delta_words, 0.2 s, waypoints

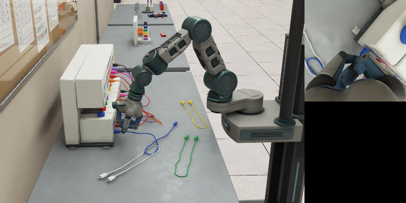R -127 736 1511, -31 95 0, 3 1 100, 0, tips 0 7 148, -23 0 94, 0 22 156, 16 0 122. Base. Camera 789, 0 37 93, 100 1 0

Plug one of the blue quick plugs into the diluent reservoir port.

R right 1 tipaway 0t500506496i499500504m500485493r508500484 B500500500
